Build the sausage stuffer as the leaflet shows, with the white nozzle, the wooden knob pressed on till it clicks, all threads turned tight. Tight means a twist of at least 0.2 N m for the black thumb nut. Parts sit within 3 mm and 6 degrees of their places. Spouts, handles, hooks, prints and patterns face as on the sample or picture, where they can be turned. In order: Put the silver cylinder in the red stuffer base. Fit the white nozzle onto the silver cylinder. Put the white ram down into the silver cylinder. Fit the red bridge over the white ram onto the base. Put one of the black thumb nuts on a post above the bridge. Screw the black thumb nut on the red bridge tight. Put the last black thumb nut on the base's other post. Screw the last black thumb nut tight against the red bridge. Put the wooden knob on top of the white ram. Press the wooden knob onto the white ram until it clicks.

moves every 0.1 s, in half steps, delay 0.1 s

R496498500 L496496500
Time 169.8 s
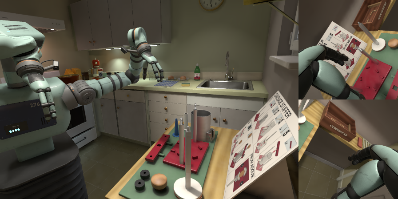C516 R424536359500600500564500424081t513490603i518589604m503590605e362486319 L500527423500600500436500577081t513510603i518411604m503411605e472532493

L496496498
L500500496499498502500
L504506486500496504500e506496492
L508510477501492507500e512494483
L511514470503488508500e517494477
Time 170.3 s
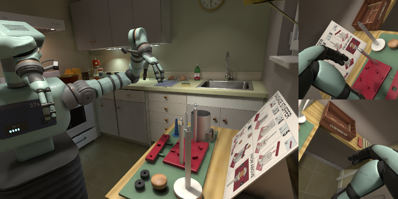C516 R424537359500600500564500424081t513490603i518589604m503590605e362486319 L501528420497600500434498575081t513510603i518411604m503411605e473531491

R498496499 L516518465505484509500e519490473
L521520463504480511500e516484474
L525522465505476509500e514478473
L529522469506472507500e512476473
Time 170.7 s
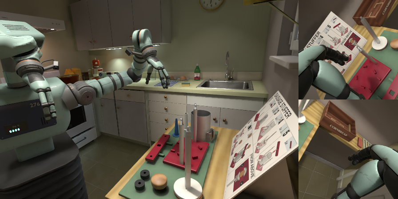C516 R425536359500600500564500423081t513490603i518589604m503590605e362486319 L506533413489599503425490565081t513510603i518411604m503411605e476527485

L534522478506468505500e509474475
L538520489505462502500e505472478
L544516500504458500500e500470485
L547514512505458498500e496468489
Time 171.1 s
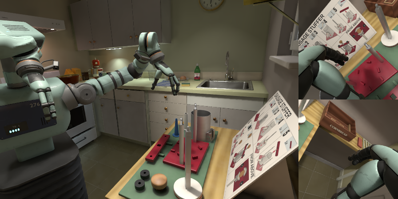C516 R424536359500600500564500424081t513490603i518589604m503590605e362486319 L513538409484599505413484547081t513510603i518411604m503411605e477522481

L548510526504456495500e492468494
L547506537502456495500e488474501
L542504543501460494500
L539502546501462494500e491486505
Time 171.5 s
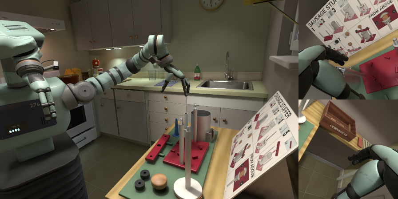C516 R424536359500600500564500424081t513490603i518589604m503590605e362486319 L526541415485599502402485511081t513510603i518411604m503411605e474512481

L530500544501468494500e496496505
L523500537501476494500e495498506
L516500529500482496500
L508496517499490497500
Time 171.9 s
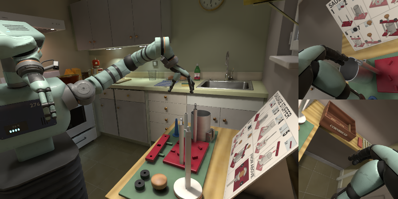C516 R424536359500600500564500424081t513490603i518589604m503590605e362486319 L533542423488599499401488489081t513510603i518411604m503411605e472511482

L499496506501496498500
hold
hold
L497498501500500500500
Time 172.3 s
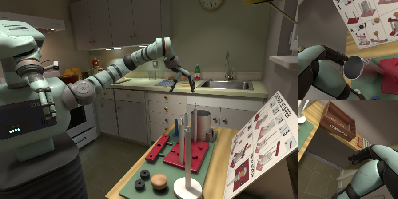C516 R424536359500600500564500424081t513490603i518589604m503590605e362486319 L534542425489599498402489486081t513510603i518411604m503411605e472511482

hold
L498498504500498500500t500495501i500505501m500505500
L502502505500492500500t500490501i500510501m500511500
L509508513499482502500t500489501i500512501m500512500
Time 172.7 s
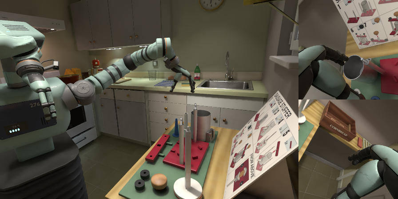C516 R424536359500600500564500424081t513490603i518589604m503590605e362486319 L534543425489599498402489484081t513508604i518414605m503413605e473511482

L521518522498470504500t500487500i500512500m500512500
R497498501 L530528531498460504500t500488500i500511500m500512500
L536534538500452504500t500489500i500511500m500512500
L538536541498448504500t500487500i500511500m500512500
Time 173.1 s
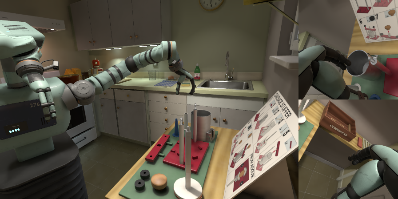C516 R424536359500600500564500424081t513490603i518589604m503590605e362486319 L539547430487599495407486465056t513495605i518427606m504426605e475514481

L541536540498448504500t500495500i500505500m500506500
L538536541498448504500t500490499i500506499m500503499
L538538541497446503500t500501500i500502500m500502500
L538536541497446503500t500497500i500505500m500505500
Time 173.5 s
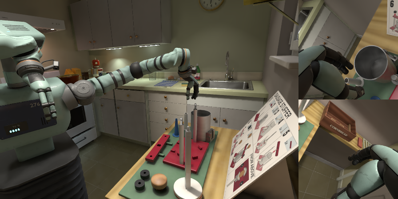C516 R425536359500600500564500424081t513490603i518589604m503590605e362486319 L550557440487598486433481428034t513483604i518438605m504437605e483525475

L538536541497446503500t500494499i500505499m500502500
L536536538497448501500t502476493i500516496m500508498
L531532534497454501500t500498500i500501500m500501500
L525524527496464498500t501491498i500506499m500505499
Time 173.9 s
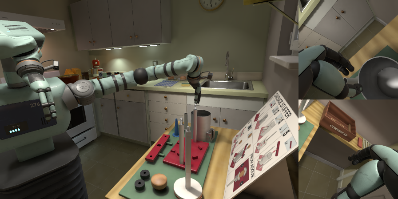C516 R425536359500600500564500424081t513490603i518589604m503590605e362486319 L559566448491597479466477409014t513471602i518448603m504442604e488532466

L516514518498476499500t499511503i500492502m500498501
L506504511500488500500i500495501
L498498504501496498500
hold
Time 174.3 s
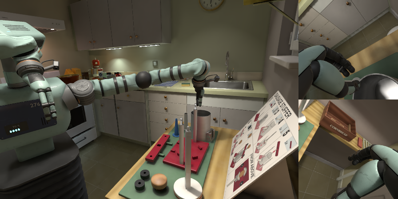C516 R425536359500600500564500424081t513490603i518589604m503590605e362486319 L563569452494597476481475405024t513478604i518442605m504442605e489533462

hold
hold
hold
hold
L492492499
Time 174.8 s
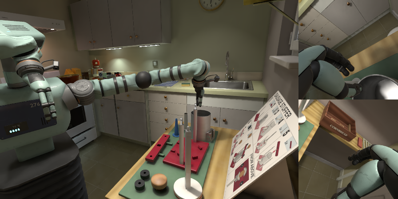C516 R425536359500600500564500424081t513490603i518589604m503590605e362486319 L563569452495597476481476405027t513480604i518441605m504441605e489533462

L491492500
hold
hold
hold
L496504498
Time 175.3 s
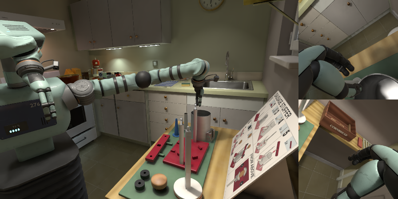C516 R424536359500600500564500424081t513490603i518589604m503590605e362486319 L562569452495597476481476405027t513480604i518441605m504441605e489533463

L496516498
L496534498
L496546498
L496548498
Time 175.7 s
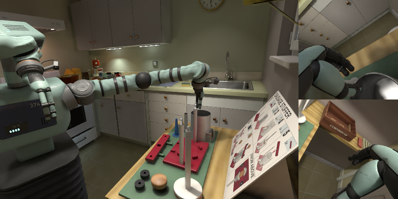C516 R424536359500600500564500424081t513490603i518589604m503590605e362486319 L562575451495597476481476405027t513480604i518441605m504441605e489536464

L496542500
L496528500
L496518500
hold
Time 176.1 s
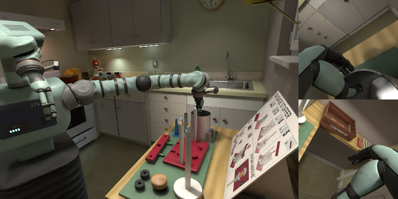C516 R425536359500600500564500424081t513490603i518589604m503590605e362486319 L562583451495597476481476405027t513480604i518441605m504441605e489538465

hold
L496496500
Lt500494500i500505500m500505500
hold
Li500505500
